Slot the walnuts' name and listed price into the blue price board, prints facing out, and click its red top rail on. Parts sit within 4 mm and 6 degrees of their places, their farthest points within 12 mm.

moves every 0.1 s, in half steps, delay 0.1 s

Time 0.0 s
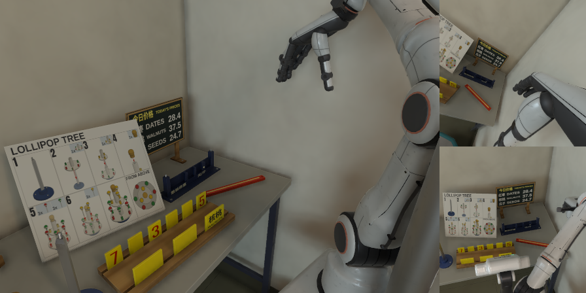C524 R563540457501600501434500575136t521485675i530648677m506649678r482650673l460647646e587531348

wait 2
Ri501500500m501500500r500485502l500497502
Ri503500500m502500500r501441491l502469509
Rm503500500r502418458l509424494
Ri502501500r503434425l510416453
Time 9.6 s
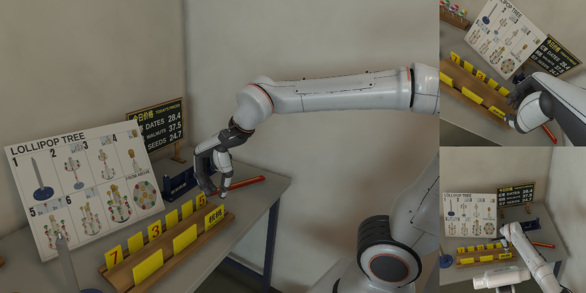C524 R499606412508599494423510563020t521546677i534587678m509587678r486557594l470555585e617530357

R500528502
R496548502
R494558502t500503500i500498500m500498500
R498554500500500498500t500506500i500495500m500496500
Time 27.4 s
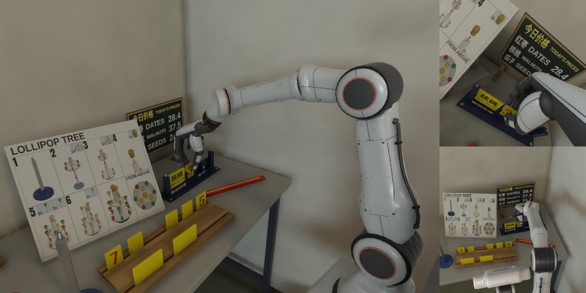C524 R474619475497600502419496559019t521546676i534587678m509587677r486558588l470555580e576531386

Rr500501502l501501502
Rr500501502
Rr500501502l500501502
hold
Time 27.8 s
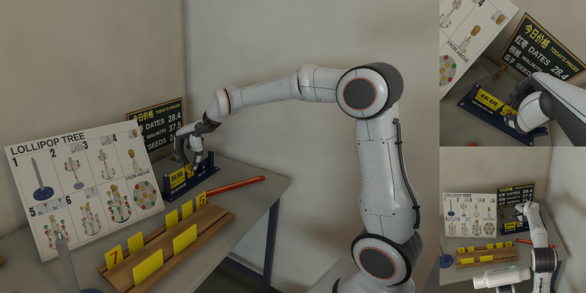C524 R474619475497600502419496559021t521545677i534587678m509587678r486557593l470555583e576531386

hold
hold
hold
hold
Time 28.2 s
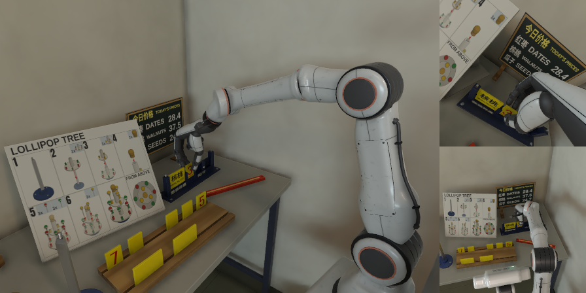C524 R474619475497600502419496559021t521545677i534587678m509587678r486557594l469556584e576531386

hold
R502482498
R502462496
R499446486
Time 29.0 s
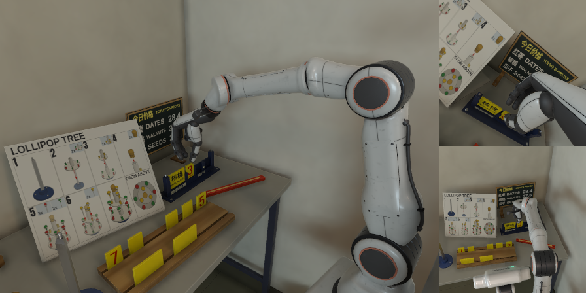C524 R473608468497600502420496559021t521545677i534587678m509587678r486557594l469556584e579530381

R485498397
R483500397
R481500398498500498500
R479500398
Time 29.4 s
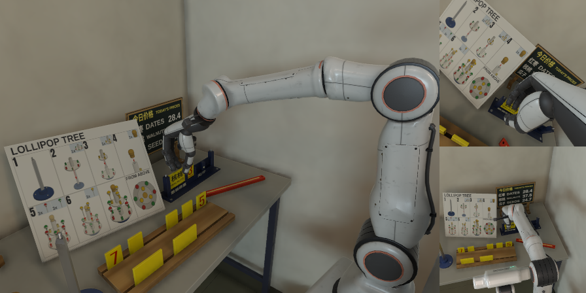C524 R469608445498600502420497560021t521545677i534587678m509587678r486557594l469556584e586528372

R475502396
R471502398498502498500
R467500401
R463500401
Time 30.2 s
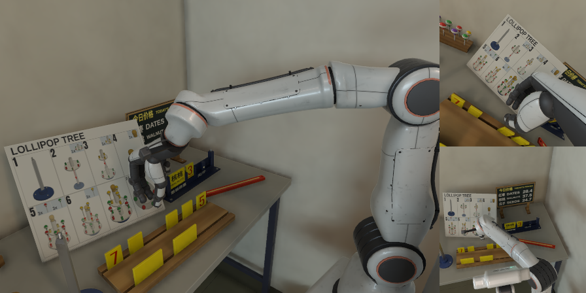C524 R454608402499600501422498562021t521545677i534587678m509587678r486557594l469556584e585528368

R450502410
R452508412498500500500
R456514417
R470520440
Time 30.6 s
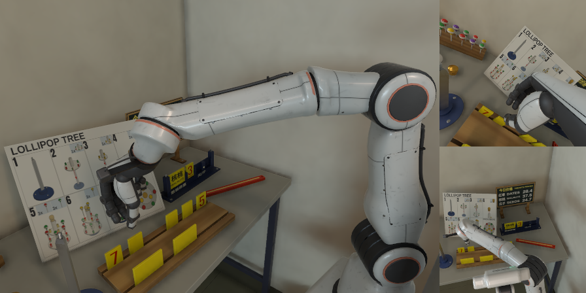C524 R443609383501600501423500563021t521545677i534587678m509587678r486557594l469556584e574530366

R486518465
R495512486498500502500
hold
hold
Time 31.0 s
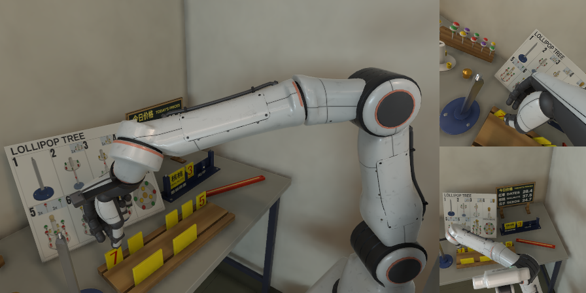C524 R438613373501600501423500563021t521545677i534587678m509587678r486557594l469556584e569531364

hold
hold
hold
R504498502
hold
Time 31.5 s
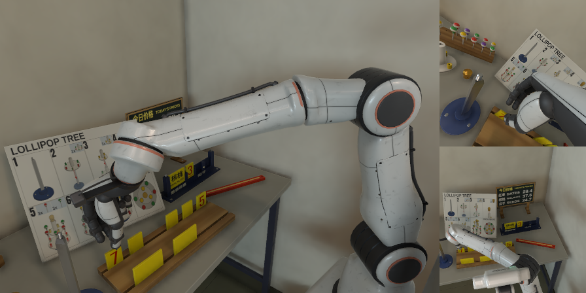C524 R438613373500600500423500563021t521545677i534587678m509587678r486557594l469556584e569531364

R502498502
hold
hold
R502512500
R502524500t500504500i500498500m500497500
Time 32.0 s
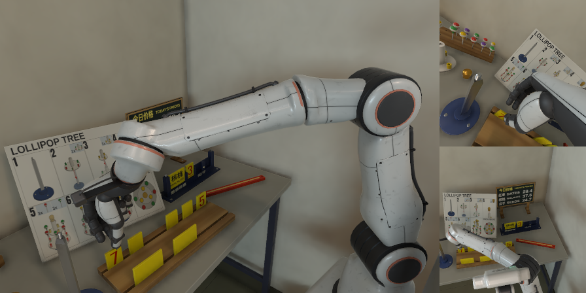C524 R438613374500600500423500563021t521545677i534587678m509587678r486557594l469556584e569531364

R502532498t500506500i500495500m500494500
R502530498t500506500
R502528500t500505500i500495500m500494500
R502522500t500505500i500495500m500494500
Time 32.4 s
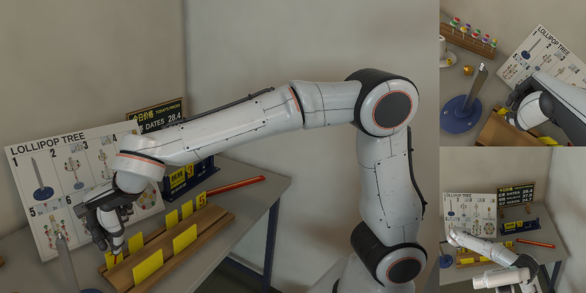C524 R438620373500600500423500563011t521551677i534583678m509582678r486557594l469556584e568531364

R504512500t500505500i500495500m500494500
Rt500501500i500495500m500499500
Rt500503499i499499500m500498499
Rt501509497i499498499m499496498r500500498l501500499
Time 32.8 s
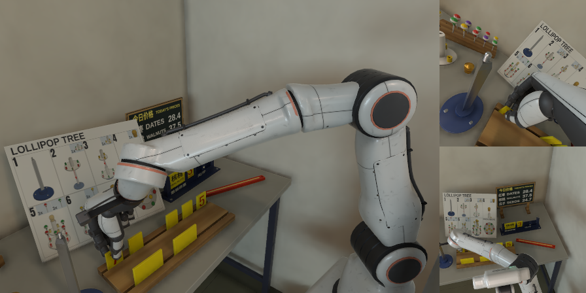C524 R438622373500600500423500563003t521553678i534578679m509578679r486557594l469556584e567532364

R502498502t501515495i499495498m499493497r500500496l501501496
R502484502t501517494i499493497m499491496r500500496
R500464500i498493497r500500496l501501496
R500436500r500500496l501501497
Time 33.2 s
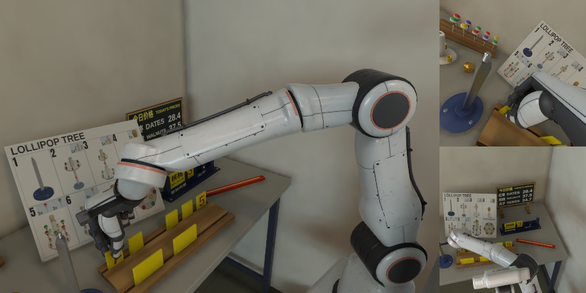C524 R438622374500600500423500563001t521555677i534578678m509577678r486557590l470556581e567532364

R502424502t501515495r500501496l501501497
R505430510r500501496l500501497
R512448525
R528470554r500501496l500501497
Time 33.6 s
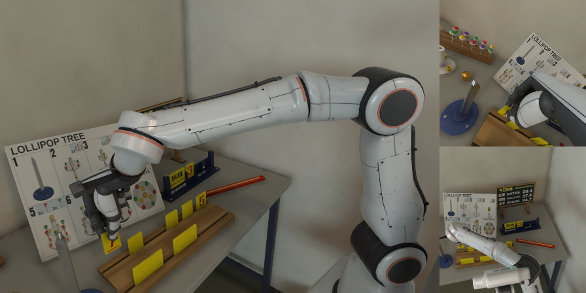C524 R439608374500600500423500563001t521555677i533578678m509577678r486558585l470558577e570531365

R542484583500498500500
R549494600r499501497l500501497
R551498604502498502500
R551500602r499502498
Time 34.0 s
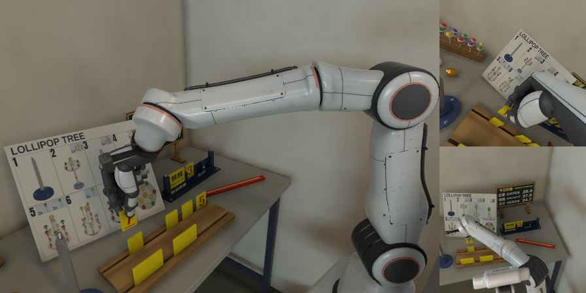C524 R446604390500600500422500563001t521555677i533578678m509577678r486559581l469559574e578529367

R553500602502498500500
R553500604502498500500
R551500602
R551500604502498500500
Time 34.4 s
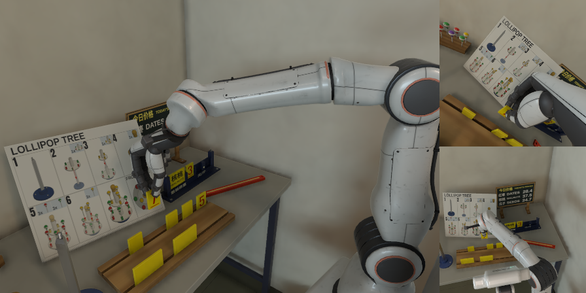C524 R457604412499600500421499561001t521555677i533578678m509577678r485560580l469559572e586527369

R551500602
R551500602502500502500
R553500604504500502500
R551500602
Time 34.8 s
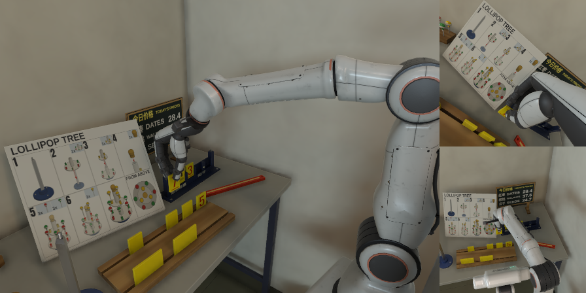C524 R468605434499600500420499560001t521555677i533578678m509577678r485560580l469559572e589527370

R549500600502498500500
R549500600
R551502602502498500500
R545502601
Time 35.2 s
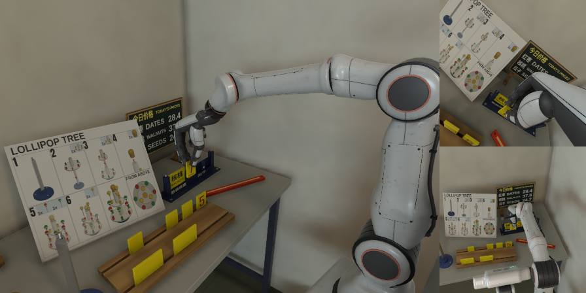C524 R479605456498600501419498558001t521555677i533578678m509577678r485560580l469559572e587528373

R535504595
R514508585504500500500
R493510572
R476512550502498500500
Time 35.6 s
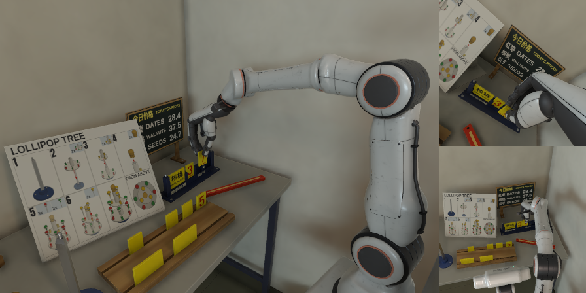C524 R486606477498600502418497557001t521555677i533578678m509577678r485560580l469559572e582529382

R470510530
R479506513
R492500501
hold
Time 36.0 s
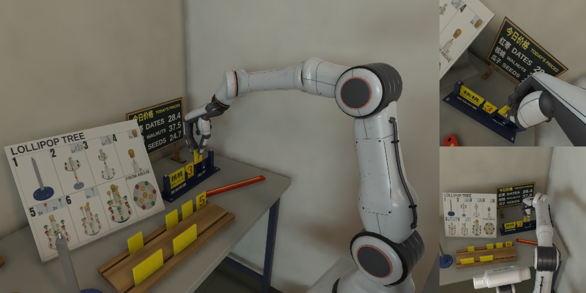C524 R481609485498600501418498557001t521555677i533578678m509577678r485560580l469559572e577532389

Rt500514495r500501499
hold
hold
hold
R500496496
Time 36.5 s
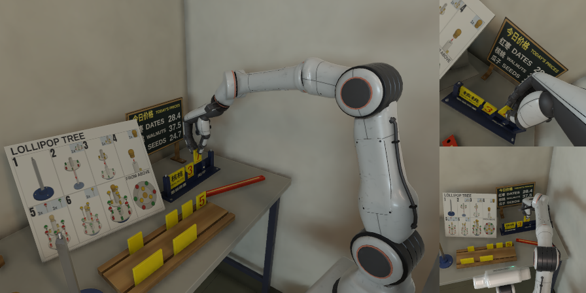C524 R481609485498600502418497557001t521555676i533578678m509577678r486561579l469559572e577532389

hold
hold
hold
R502500498
R504504498502498500500
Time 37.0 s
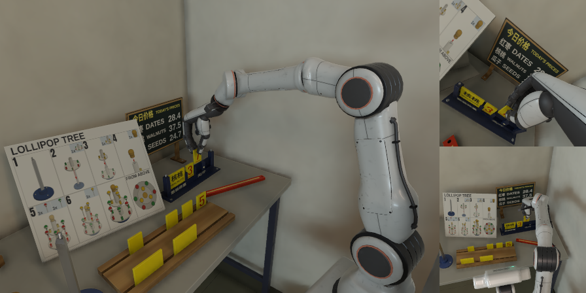C524 R481609485498600502418497557001t521555676i533578678m509577678r486561579l469559572e577532389

R504506498502496500500
R504508498502496500500
R502508498502496500500
R502510498
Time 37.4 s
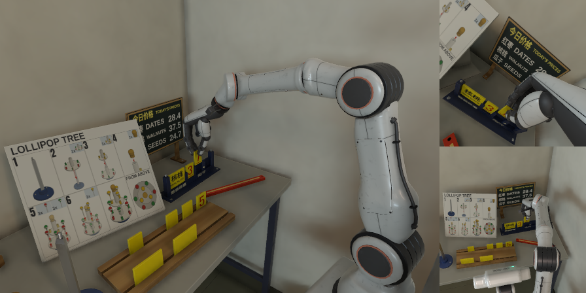C524 R481611484498600504416496555001t521555676i533578678m509577678r486561579l469559572e577532389

R502508498500500500500
R502508500
R502508500
R502508498
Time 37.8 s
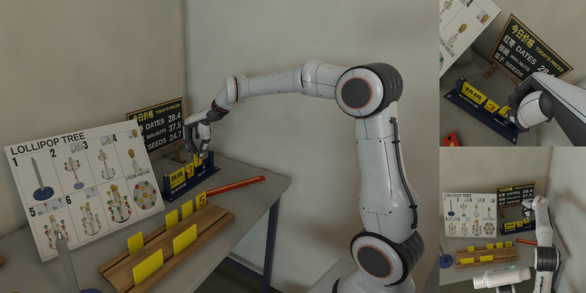C524 R481613484498600504416496554001t521555676i533578678m509577678r486561579l469559572e577532389

R502508498
R502508498
R502510498
R502508500
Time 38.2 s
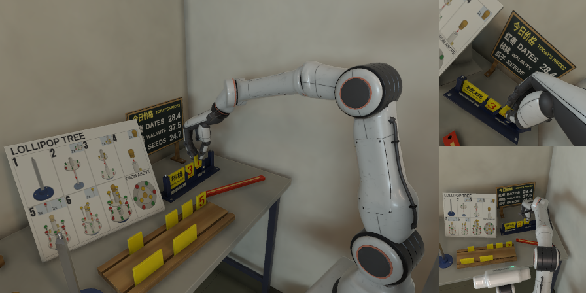C524 R481615484498600504416496554001t521555676i533578678m509577678r486561579l469559572e577532389

R502508500
R502508498
R502508498
R502508498
